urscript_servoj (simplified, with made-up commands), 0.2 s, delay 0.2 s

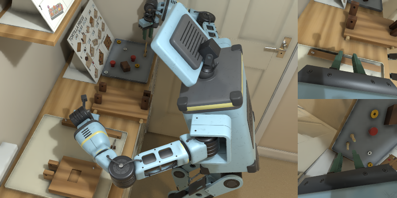R joints 90 84 -60 87 -93 96 -134, 421 -602 118, 0 -1 -100, 70 71 -1, 30. L joints 99 35 -77 85 -73 62 -49, 565 71 87, 0 -67 -75, -100 0 0, 30. Torso joints 430. Base. Camera 226 1167 1380, 5 -71 -71, -98 -18 10
right: servoj([1.5794, 1.4742, -1.0520, 1.5196, -1.6234, 1.6825, -2.3318])
right: rq_move(185)
left: servoj([1.7228, 0.6098, -1.3453, 1.4818, -1.2756, 1.0907, -0.8486])
left: rq_move(185)
set_torso([0.430])
set_base([0.000, 0.000, 0.0000])

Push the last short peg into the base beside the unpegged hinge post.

right: servoj([1.4987, 1.4827, -1.0899, 1.5344, -1.6168, 1.5580, -2.3223])
right: rq_move(215)
set_base([0.000, 0.000, 0.0001])
